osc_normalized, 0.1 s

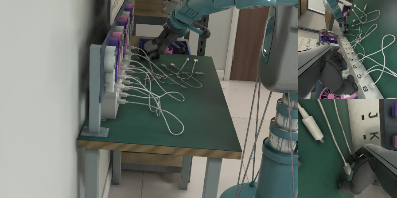R 618 -347 -1, 26 -48 -84, 88 48 0, 15, tips 17 26 106, 17 68 107, 7 43 74. L 498 191 201, 48 12 -87, -22 97 1, 18, tips 17 -24 106, 17 -70 108, 7 -44 75. Base. Camera 309 1539 605, 14 -91 -39, -98 -18 6

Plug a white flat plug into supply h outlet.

[0.000, 0.000, 0.000, 0.000, 0.000, 0.000, 0.82, 0.000, 0.016, 0.003, 0.000, -0.012, 0.003, 0.000, 0.000, 0.000, 0.000, 0.000, 0.000, 0.000, 0.000, 0.000, 0.63, 0.000, 0.000, 0.000, 0.000, 0.000, 0.000, 0.000, 0.000, 0.000, 0.000, 0.000, 0.000]
